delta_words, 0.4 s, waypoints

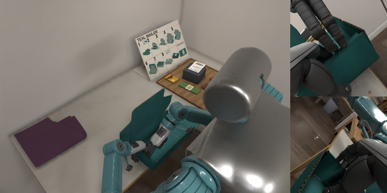R 44 915 629, -21 98 0, -70 -15 -70, 60, tips 15 10 125, 21 88 125, 4 81 125. L -21 968 631, 10 99 9, -71 14 -69, 33, tips 15 -24 124, 22 -73 125, 4 -71 125. Base. Camera 1818, 0 67 74, 100 0 0

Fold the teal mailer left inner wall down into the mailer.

R right 3 down 14 away 4 tipaway 2 tipright 2 close 4t500500500i501479499m499513501 L right 2 up 4 near 2 ccw 1 close 3t500501500i500504500m500502500 B500500500
